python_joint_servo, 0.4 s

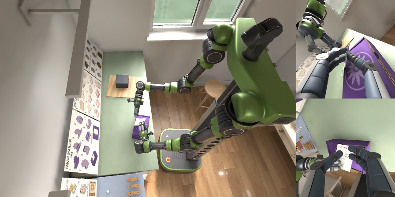R joints 4 6 79 72 -84 84, 523 -72 128, 9 52 -85, -9 -85 -53, 13, tips 0 -16 145, 12 15 146, -12 14 146. L joints -2 8 61 47 -90 -76, 460 -8 106, 9 -99 -12, -53 6 -85, 0, tips 0 7 144, 12 -5 146, -12 -5 146. Torso joints 777. Base. Camera 488 546 1387, -4 -53 -85, -100 -2 6
right.servo_j([0.065, 0.106, 1.375, 1.259, -1.473, 1.474])
right.gripper.move(0.013)
right.move_thumb(0.000, -0.016, 0.145)
right.move_index(0.012, 0.015, 0.146)
right.move_middle(-0.012, 0.014, 0.146)
left.servo_j([-0.029, 0.143, 1.057, 0.815, -1.572, -1.327])
left.gripper.move(0.000)
left.move_thumb(0.000, 0.007, 0.144)
left.move_index(0.012, -0.005, 0.146)
left.move_middle(-0.012, -0.005, 0.146)
torso.move(0.777)
base.move(0.000, 0.000, 0.000)

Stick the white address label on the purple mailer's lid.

right.servo_j([0.050, 0.111, 1.331, 1.270, -1.441, 1.442])
right.move_thumb(0.000, -0.016, 0.146)
right.move_index(0.012, 0.015, 0.147)
left.servo_j([-0.036, 0.263, 0.854, 0.801, -1.740, -1.134])
left.gripper.move(0.001)
left.move_thumb(0.000, -0.007, 0.138)
left.move_index(0.012, 0.005, 0.142)
left.move_middle(-0.012, 0.005, 0.141)
